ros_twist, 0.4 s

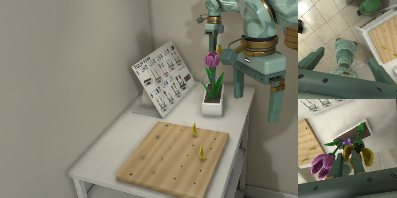R 102 -721 297, 14 13 -98, -77 -60 -19, 22. L 446 64 471, 0 0 -100, 0 -100 0, 110. Base. Camera 826 552 817, -25 -85 -47, -94 33 -10

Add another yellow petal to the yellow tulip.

right_twist: {linear: {x: 0.031, y: 0.054, z: 0.153}, angular: {x: -0.02, y: 0.02, z: 0.23}}
right_gripper: {position: 0.022}
left_twist: {linear: {x: 0.000, y: 0.000, z: 0.000}, angular: {x: 0.00, y: 0.00, z: 0.00}}
left_gripper: {position: 0.110}
cmd_vel: {linear: {x: 0.000, y: 0.000}, angular: {z: 0.000}}
